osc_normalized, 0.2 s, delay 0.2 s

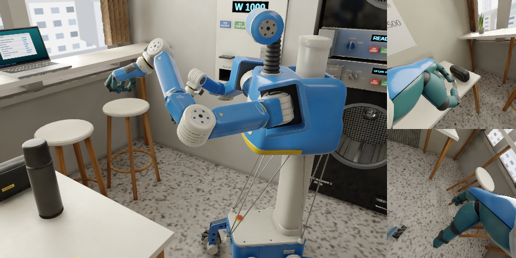R 384 -267 77, -21 0 -98, 98 0 -21, 96, tips 15 -12 123, 21 106 124, 4 106 125. L 646 83 338, 36 -32 -88, -85 -50 -16, 10, tips 17 -29 107, 18 -64 108, 7 -45 63. Base. Camera 445 1162 679, -6 -91 -42, -100 7 0

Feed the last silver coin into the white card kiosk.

[0.000, -0.002, -0.001, 0.000, 0.000, 0.000, -1.00, 0.000, 0.000, 0.000, 0.000, 0.000, 0.000, 0.000, 0.000, 0.000, 0.035, -0.261, 0.134, -0.141, -0.043, 0.075, 1.00, 0.000, 0.000, 0.000, 0.000, 0.000, 0.000, 0.000, 0.000, 0.000, 0.000, 0.000, 0.000]
